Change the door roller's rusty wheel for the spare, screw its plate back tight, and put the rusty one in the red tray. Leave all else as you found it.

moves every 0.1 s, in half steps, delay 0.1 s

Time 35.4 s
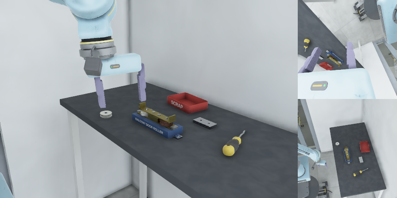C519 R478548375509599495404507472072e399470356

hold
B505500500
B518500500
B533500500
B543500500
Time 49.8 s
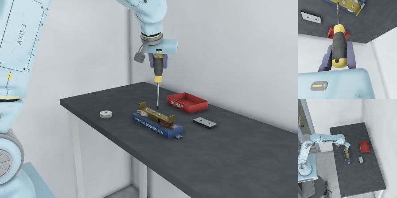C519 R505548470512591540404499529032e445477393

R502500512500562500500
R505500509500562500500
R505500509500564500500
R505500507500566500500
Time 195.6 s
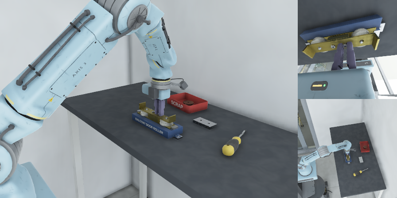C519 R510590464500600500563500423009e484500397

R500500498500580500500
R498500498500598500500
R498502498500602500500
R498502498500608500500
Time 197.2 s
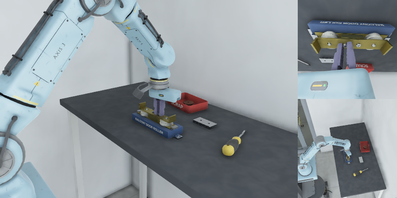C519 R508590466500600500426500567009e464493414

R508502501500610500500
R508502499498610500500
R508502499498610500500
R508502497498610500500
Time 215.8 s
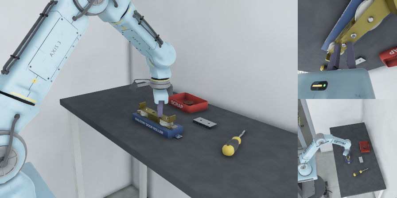C519 R510591467501600500488500599017e460494420

R493498497500390500500
R495500495500390500500
R495500495500392500500
R495500493500390500500
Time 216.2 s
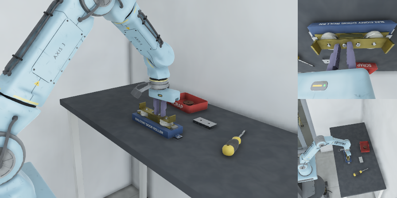C519 R508591466500600500418500557017e465493414

R497500492500390500500
R501500492500388500500
R501500492500390500500
R503500492500390500500
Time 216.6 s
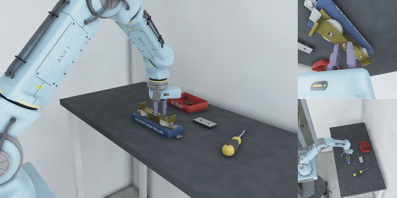C519 R508591464500600500403500477017e470493408

R505500493500390502500e534510469
R505500495500392502500
R507500495502394500500
R506500497502394500500
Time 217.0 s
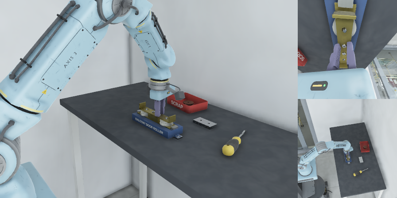C519 R509590463500600500451500413017e476495402

R508500499500394500500
R508500501500394500500
R508500501500394500500
R505500503500412500500
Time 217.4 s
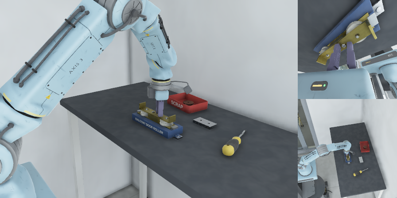C519 R510591463500600500529500404017e482498398

R501500508500440500491
R499500506500468500500
R498500502500488500500
hold
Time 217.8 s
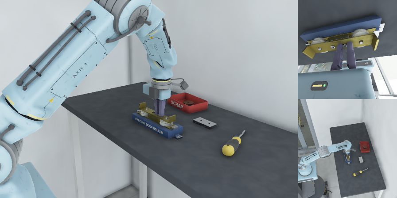C519 R510590464500600500564500423010e485500397

R500500498500500500497
hold
hold
hold
R499500496500542500500
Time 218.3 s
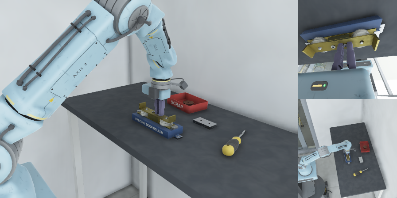C519 R510590464500600500564500424009e485500397

R497500496498582500500
R497500496498598500500
R495500497500606500500
R496500499500608500500
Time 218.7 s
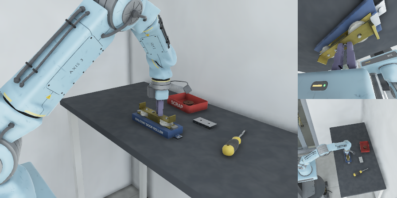C519 R510590464500600500511500401009e482498399

R496500501500610500500
R496500501500612500500
R496500503498610500500
R498500502498610500500
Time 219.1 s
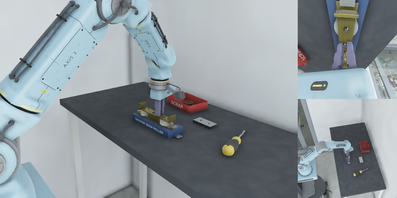C519 R509590464499600501434500425009e476495403

R499502504500610500500
R501502504500610500500
R501502506498610500500
R503502506498610500500e479498523
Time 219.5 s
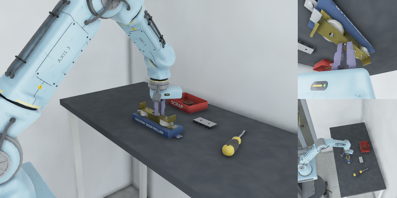C519 R508590465499600501400499499009e470493408

R505502505498610498500
R505502505500612498500
R507502503500610500500
R508502503500610500500
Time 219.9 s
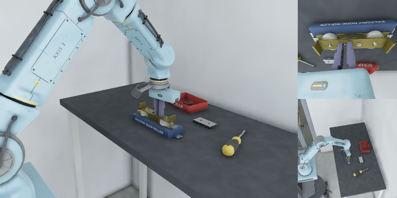C519 R508590466500600500433500574009e465493414

R508502501498610500500
R508502501498610500500
R510502499500612500500
R510502497500610498500
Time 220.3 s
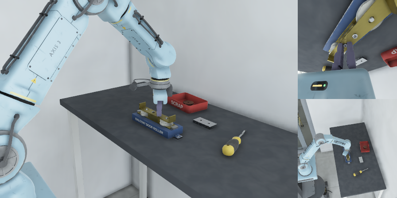C519 R509590466500600500511500599009e460493419

R510502497498610498500
R507502495498610500500
R507502493500610500500
R507502493500612500500
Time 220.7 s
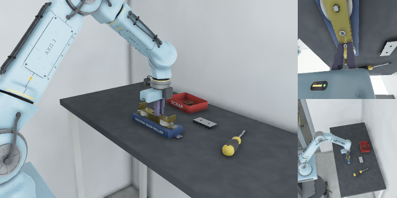C519 R510590466500600500581500559009e455495425

R505502493498610500500
R505504491498610500500
R503504492498610500500
R501504492498610498500e476514528
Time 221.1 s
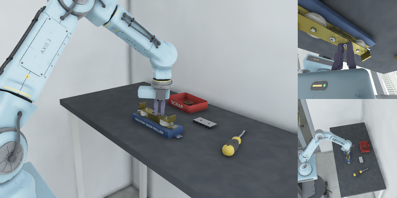C519 R511590465499600500598501478009e449497432

R501504492498606498500
R501504494498582500500
R501504496498554500500
R501504496500526498500
